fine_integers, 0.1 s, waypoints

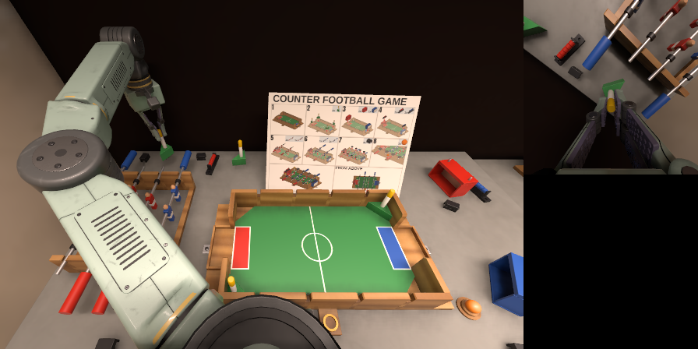R 807 322 148, 0 0 -100, -65 76 0, 10. Base. Head 0 46. Camera 237 0 547, 69 0 -72, 0 -100 0
80739,32246,14750,-10851,29458,54,1039,0,0,0,-7,8041

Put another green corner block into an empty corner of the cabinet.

79119,29248,22092,-13759,28237,73,12,0,0,0,50,7926
